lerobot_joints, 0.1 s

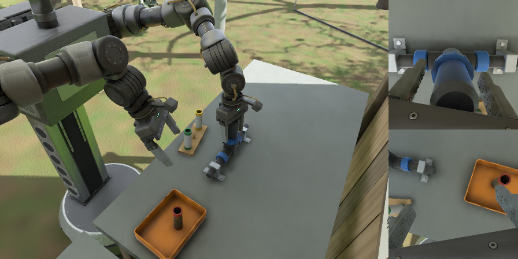R joints 119 25 -101 111 -70 -1 -23, 571 -117 1079, 44 17 -88, 35 -93 0, 110. L joints 110 6 -123 66 -63 25 -44, 667 121 967, 14 -4 -99, -30 -95 0, 72. Torso joints 693. Base. Camera 847 -525 1602, -33 65 -69, 88 47 1
{"right_j1.pos": 119.1, "right_j2.pos": 24.8, "right_j3.pos": -100.8, "right_j4.pos": 110.6, "right_j5.pos": -70.4, "right_j6.pos": -0.5, "right_j7.pos": -23.1, "right_grip.pos": 100, "left_j1.pos": 110.3, "left_j2.pos": 5.9, "left_j3.pos": -123.0, "left_j4.pos": 66.2, "left_j5.pos": -62.6, "left_j6.pos": 24.7, "left_j7.pos": -44.1, "left_grip.pos": 65, "t1.pos": 692.9, "forward.pos": 0.0, "left.pos": 0.0, "turn_left.pos": 0.0}

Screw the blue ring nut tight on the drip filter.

{"right_j1.pos": 119.1, "right_j2.pos": 24.7, "right_j3.pos": -100.8, "right_j4.pos": 110.5, "right_j5.pos": -70.4, "right_j6.pos": -0.5, "right_j7.pos": -23.2, "right_grip.pos": 100, "left_j1.pos": 108.2, "left_j2.pos": -0.1, "left_j3.pos": -128.4, "left_j4.pos": 54.7, "left_j5.pos": -66.3, "left_j6.pos": 35.7, "left_j7.pos": -50.0, "left_grip.pos": 65, "t1.pos": 692.9, "forward.pos": -0.2, "left.pos": 0.0, "turn_left.pos": 0.0}
